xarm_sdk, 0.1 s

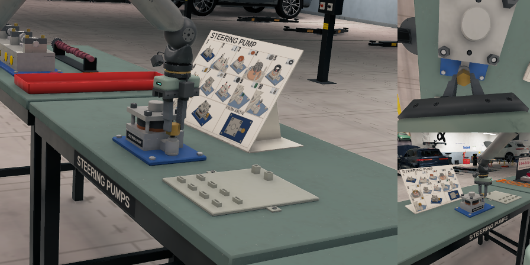R 559 -62 78, 0 0 -100, 97 23 0, 29. Base. Camera -182 -1392 460, 50 83 -25, 86 -50 7
arm.set_servo_cartesian([558.9, -61.8, 77.7, -179.8, -0.1, 103.4])
arm.set_gripper_position(222)
base.move(0.0, 0.0, 0.0)

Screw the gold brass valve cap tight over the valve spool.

arm.set_servo_cartesian([559.0, -61.8, 73.5, -179.8, -0.1, 103.3])
arm.set_gripper_position(6)
base.move(0.0, 0.2, 0.0)
